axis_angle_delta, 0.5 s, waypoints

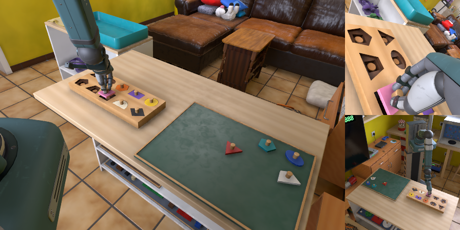R 631 -118 70, 2 5 -100, 96 -30 0, 9, tips 15 34 124, 24 57 125, 7 59 125. Base. Camera -133 -208 559, 74 -18 -64, -20 -98 5

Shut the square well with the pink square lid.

position: -0.1 -0.1 -1.6; gripper: 0.0; thumb: 0.1 0.4 -0.1; index: -0.1 -0.2 -0.1; middle: 0.0 -0.1 -0.1
base: 0.0 0.0 0.0
